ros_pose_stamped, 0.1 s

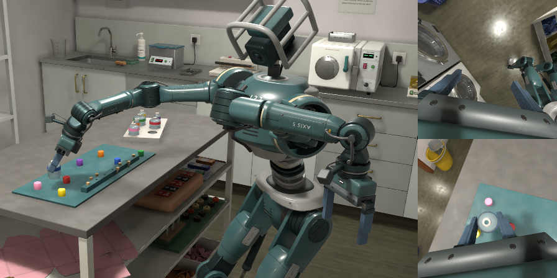R 688 -245 93, 48 -14 -86, -27 -96 1, 42. L 164 571 203, 0 0 -100, 0 -100 0, 110. Base. Camera 817 1320 706, -38 -87 -32, -92 39 4
right_pose: {position: {x: 0.6879, y: -0.2446, z: 0.0928}, orientation: {x: 0.957, y: -0.130, z: 0.257, w: 0.039}}
right_gripper: {position: 0.0417}
left_pose: {position: {x: 0.1638, y: 0.5710, z: 0.2032}, orientation: {x: 1.000, y: 0.000, z: 0.000, w: 0.000}}
left_gripper: {position: 0.1100}
base: {forward: 0.0000, left: 0.0000, turn_left: 0.000}

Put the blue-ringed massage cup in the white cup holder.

right_pose: {position: {x: 0.6860, y: -0.2462, z: 0.0962}, orientation: {x: 0.956, y: -0.132, z: 0.257, w: 0.040}}
right_gripper: {position: 0.0295}
left_pose: {position: {x: 0.1637, y: 0.5711, z: 0.2032}, orientation: {x: 1.000, y: 0.000, z: 0.000, w: 0.000}}
base: {forward: -0.0001, left: -0.0001, turn_left: 0.000}
